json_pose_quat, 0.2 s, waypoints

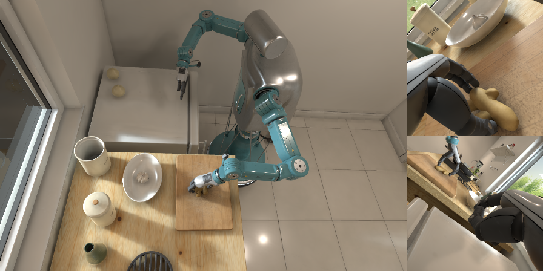R 470 28 967, 8 46 -88, 15 87 47, 0, tips 32 78 95, 29 110 122, 5 40 64. L 367 549 931, 0 0 -100, -98 -18 0, 61, tips 15 -9 125, 21 -85 126, 4 -85 126. Camera 492 1008 2086, -11 -54 -84, -99 3 11
{"right": {"position": [0.470, 0.028, 0.967], "rotation": [0.021, 0.084, 0.967, 0.241], "gripper": 0.000, "thumb": [0.032, 0.078, 0.095], "index": [0.029, 0.110, 0.122], "middle": [0.005, 0.040, 0.064]}, "left": {"position": [0.367, 0.549, 0.931], "rotation": [0.000, 0.767, -0.642, 0.002], "gripper": 0.061, "thumb": [0.015, -0.009, 0.125], "index": [0.021, -0.085, 0.126], "middle": [0.004, -0.085, 0.126]}}

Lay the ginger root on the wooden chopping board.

{"right": {"thumb": [0.033, 0.078, 0.095], "index": [0.028, 0.110, 0.122], "middle": [0.005, 0.041, 0.064]}, "left": {"position": [0.368, 0.549, 0.961], "rotation": [0.000, 0.767, -0.642, 0.001], "gripper": 0.070, "thumb": [0.015, -0.002, 0.125], "index": [0.021, -0.091, 0.126], "middle": [0.004, -0.091, 0.125]}}
